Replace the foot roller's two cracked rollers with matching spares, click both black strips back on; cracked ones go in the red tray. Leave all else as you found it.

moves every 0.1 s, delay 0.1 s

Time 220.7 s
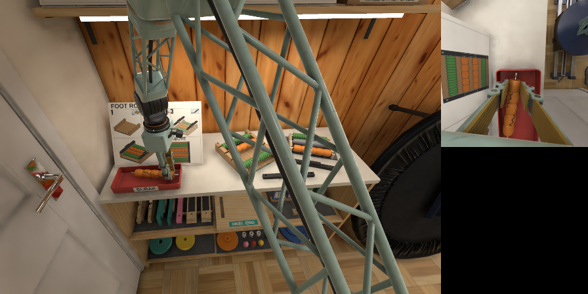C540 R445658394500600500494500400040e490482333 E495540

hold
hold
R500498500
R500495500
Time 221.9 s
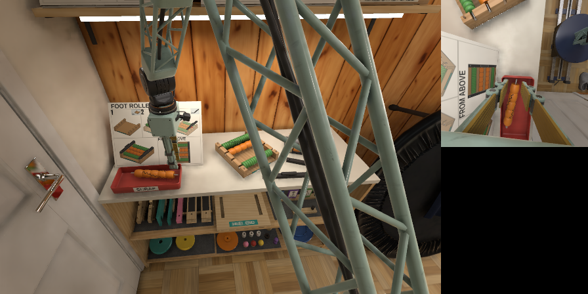C540 R458640396499600500504500400040e503471326 E495540

R552499515499488499500
R551500519499488499500
R550500524500488499500
R548500528501488499500
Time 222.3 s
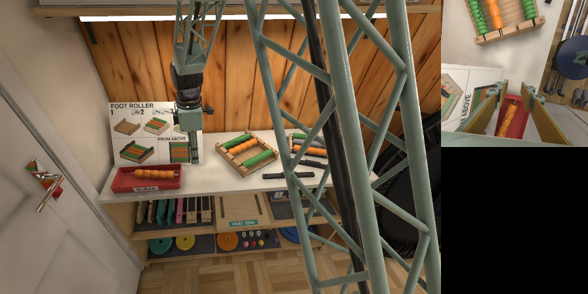C540 R479639404498600500522500402040e515470330 E495540

R545501532501488498500
R541502536500488498500
R537504540500487498500
R534507543501488498500
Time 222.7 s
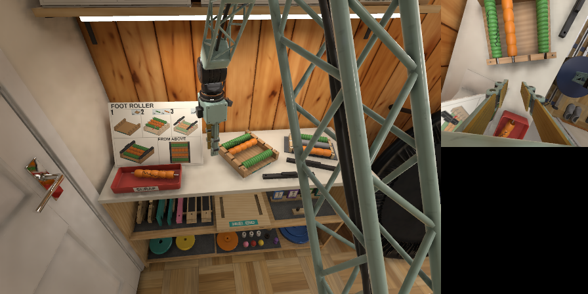C540 R497640418498600499539499408040e524473339 E495540

R528508544502489498500
R523509543502489498500
R516508536502491499500
R511507527502494499500
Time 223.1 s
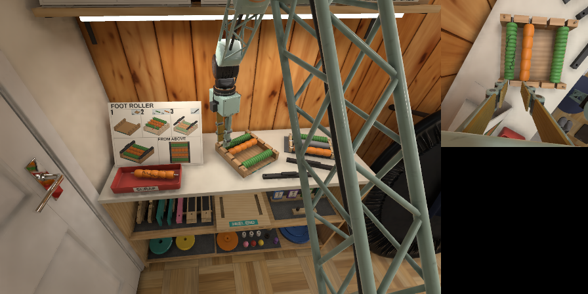C540 R507643435499600498553499415040e528481350 E495540

R506504516502497499500
R502503508502498499500
hold
R500500501
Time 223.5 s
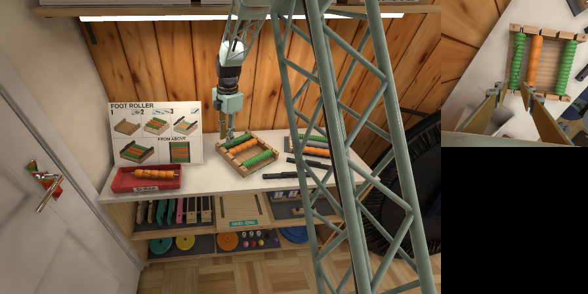C540 R508644440500600499556500417040e529483353 E495540

hold
hold
hold
R500502500
R500506500
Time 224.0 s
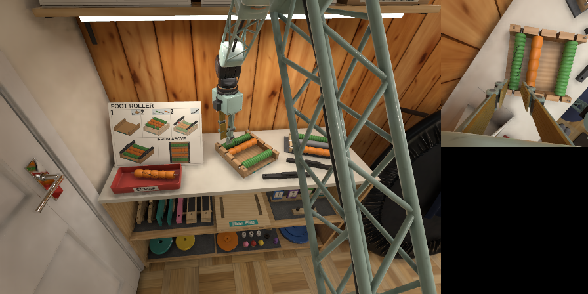C540 R509645440500600500556500417040e529483353 E495540

R500510500
R500514500
R500516499
R500516499
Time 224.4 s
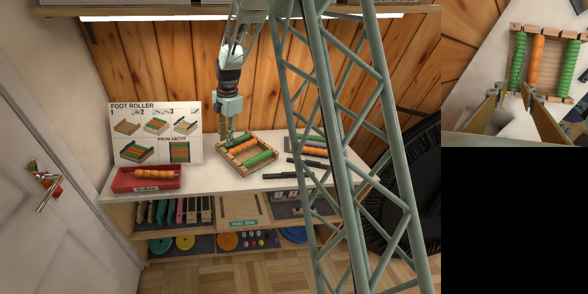C540 R509649440500600500556500417040e528486355 E495540

R500512500
R500507500
R500504500
hold
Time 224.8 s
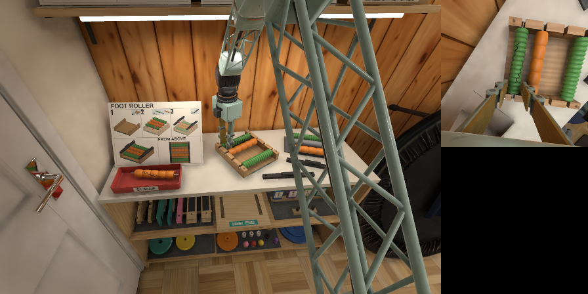C540 R509654440500600500556500417040e528487357 E495540

hold
hold
R500500500500500500460
hold
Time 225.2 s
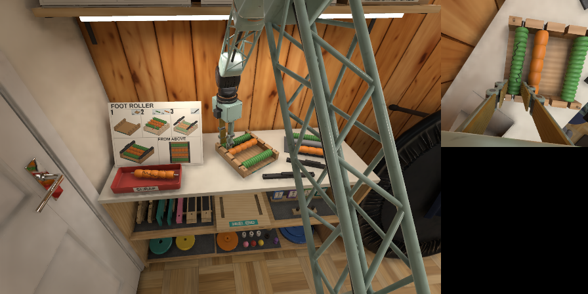C540 R509654440500600500556500417040e528487357 E495540

hold
hold
hold
hold
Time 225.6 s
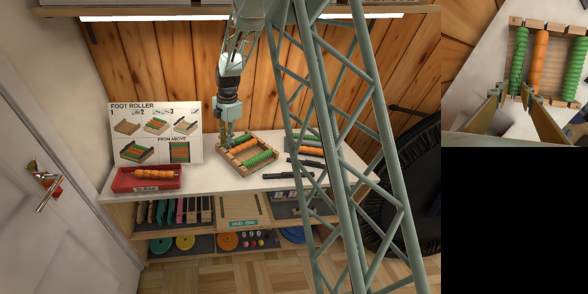C540 R509654440500600500556500417034e528487357 E495540

R500499500
R500497500
R500490500
R500480500
R500472499
R499467498
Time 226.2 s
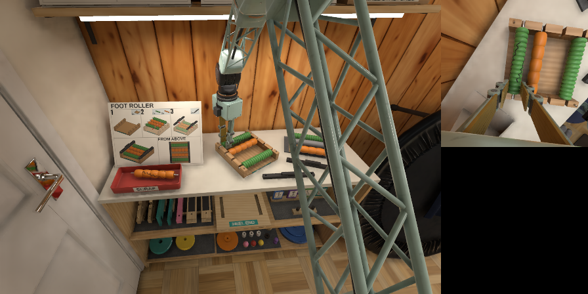C540 R509648440500600500556500417034e529484353 E495540

R496469494500501500500
R492475487500502500500
R485486478499504499500
R478493469499506499500
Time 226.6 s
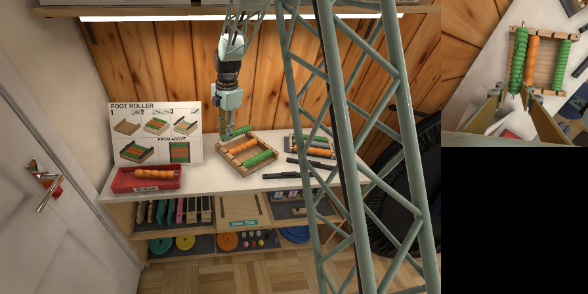C540 R506637436499600501554501416034e528477345 E495540

R470497464499507499500
R465499461500507500500
R460500462499508500500
R458499464499508501500
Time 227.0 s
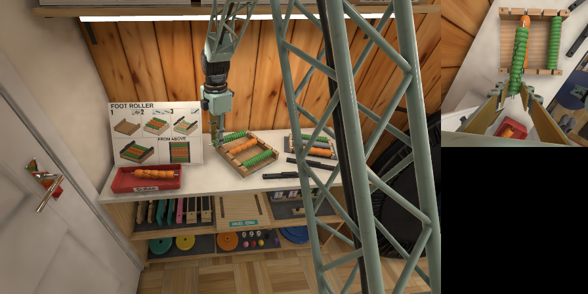C540 R494636421501600501545501411034e521472336 E495540

R455499467498508501500
R454500470498508501500
R452500472498508501500
R451500474499508501500
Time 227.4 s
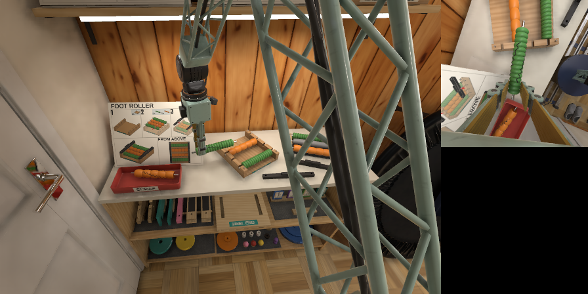C540 R475636407501600501533500406034e511471329 E495540

R450499476499508501500
R448499478499508501500
R448500481499508501500
R447501483500508502500
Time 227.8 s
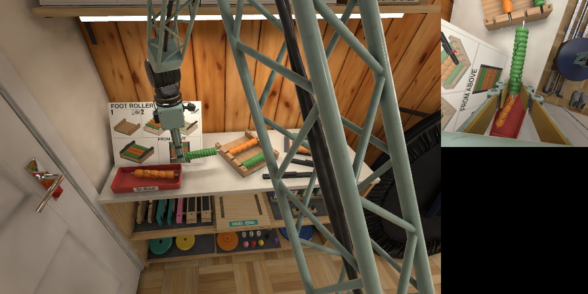C540 R454636397502600500522500402034e499472324 E495540

R446503484500508502500
R445505485500508502500
R445509487500508501500
R445512488500508501500
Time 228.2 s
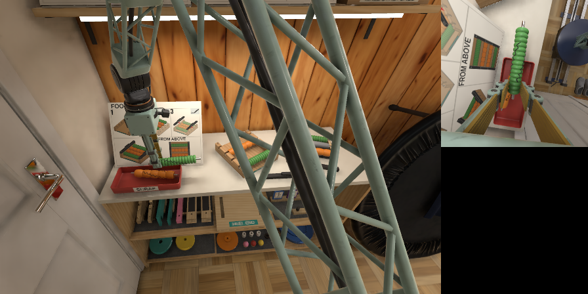C540 R431637390501600500510500400034e487477322 E495540

R446514490500508502500
R449514491500507502500
R456514493500506502500
R465513495500505502500
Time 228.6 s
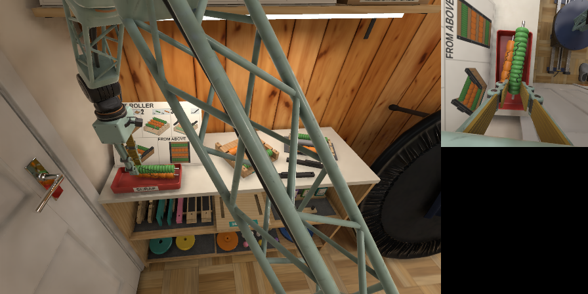C540 R410643386502600500499500400034e473485323 E495540

R477509498500503502500
R488504500500502502500
R495501500
hold
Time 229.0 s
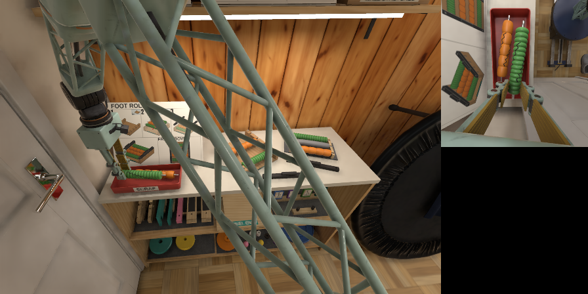C540 R401646385500600500494500400034e469488323 E495540

hold
hold
R500501501
R500503500
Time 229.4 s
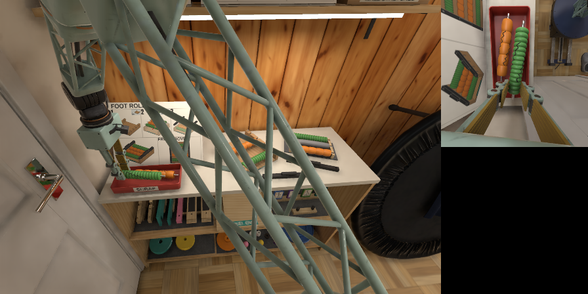C540 R401646385500600500494500400034e469488323 E495540

R500508500
R500512500
R500516500
R500517500
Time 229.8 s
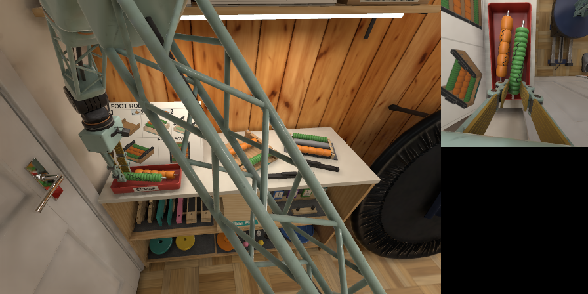C540 R401651385500600499494499400034e467490325 E495540

R500517500
R500514500
R500509500
R500504500
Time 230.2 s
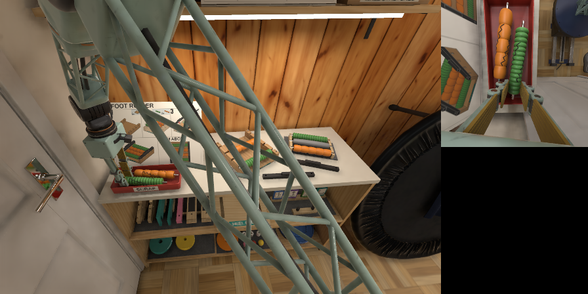C540 R401657385500600500494500400034e465493327 E495540

hold
R500501500
hold
hold
R500500500
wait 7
R500500500500500500510
R500500500500500500505
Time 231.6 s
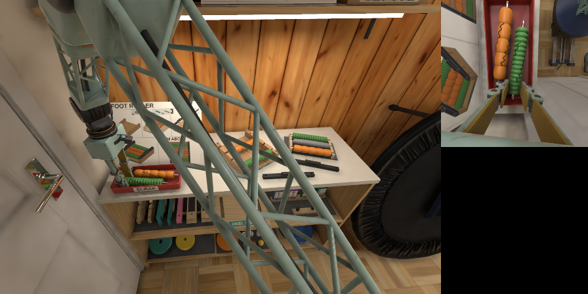C540 R401658385500600500494500400036e465493327 E495540

hold
hold
hold
hold
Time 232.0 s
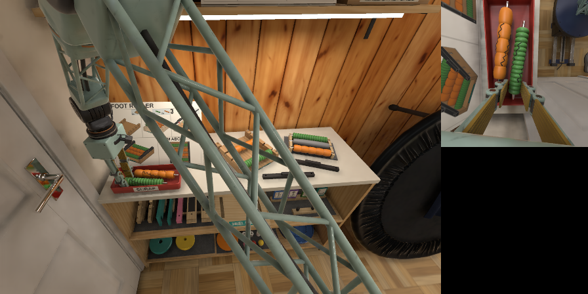C540 R401658385500600500494500400039e465493327 E495540

hold
R500498500
R500494500
R500484500
R502475500
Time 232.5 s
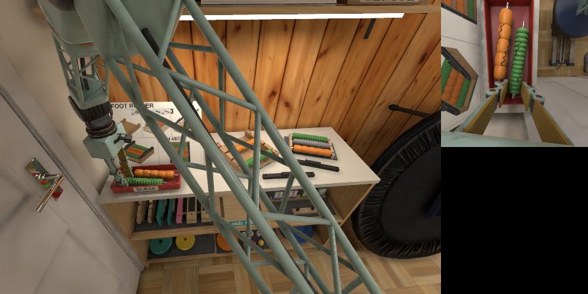C540 R401656385500600500494500400039e466493326 E495540

R507467501
R514466503
R526473506
R538482509
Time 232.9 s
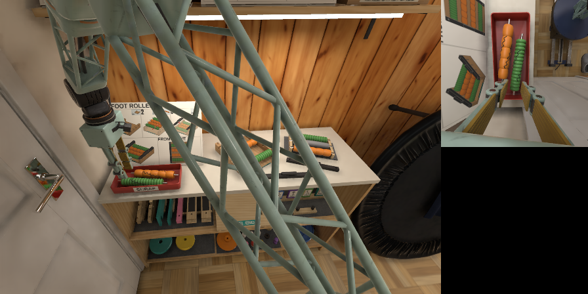C540 R407642386499600500494500400040e474484322 E495540

R548491511
R553496512500501499500
R556500513
R557500513500501499500
